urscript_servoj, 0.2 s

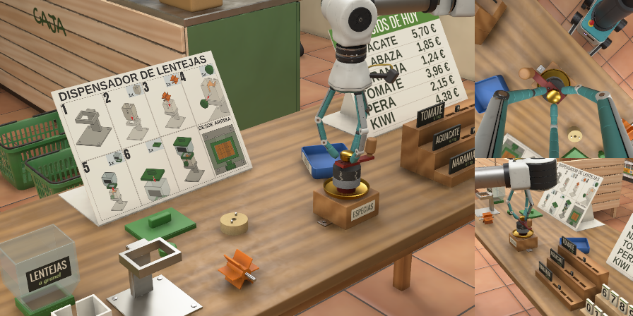R joints 100 36 -92 98 -86 90 146, 517 -78 145, 0 0 -100, -10 100 0, 35, tips 0 -24 199, 21 12 199, -20 12 200. Torso joints 294. Camera -355 1088 818, 65 -63 -43, -71 -71 -3
servoj([1.7497, 0.6321, -1.6084, 1.7068, -1.4982, 1.5795, 2.5474])
rq_move(204)
set_thumb([0.000, -0.024, 0.199])
set_index([0.021, 0.012, 0.199])
set_middle([-0.020, 0.012, 0.200])
set_torso([0.294])

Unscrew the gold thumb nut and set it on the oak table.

servoj([1.7501, 0.6303, -1.6087, 1.7047, -1.4971, 1.5788, 2.6026])
rq_move(205)
set_thumb([0.000, -0.023, 0.199])
set_index([0.020, 0.012, 0.199])
